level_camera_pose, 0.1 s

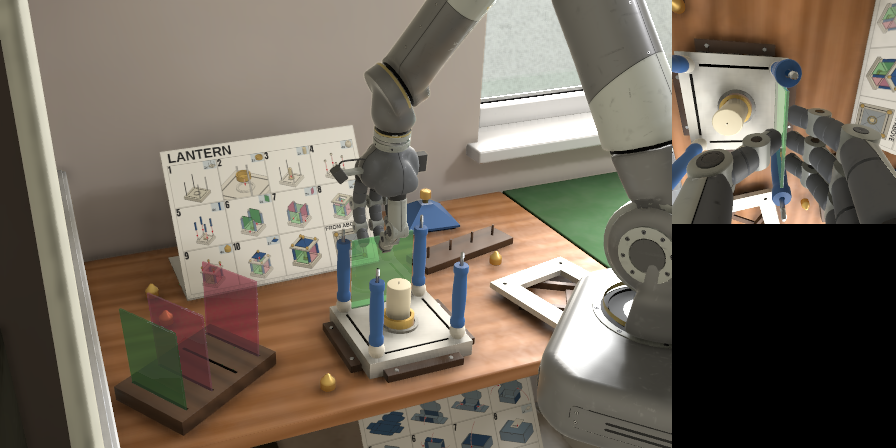R 76 630 1237, -5 99 11, -35 -12 93, 1, tips 0 -14 176, 30 11 178, 0 10 178, -30 11 178. Base. Camera 793, 0 44 90, 100 1 0
R519658559495599511465488593001t500500500i500500500m500500500r500500500 B500500500

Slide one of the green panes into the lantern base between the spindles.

R519658559495599511465488593006t500497500i500503500m500503500r500503500
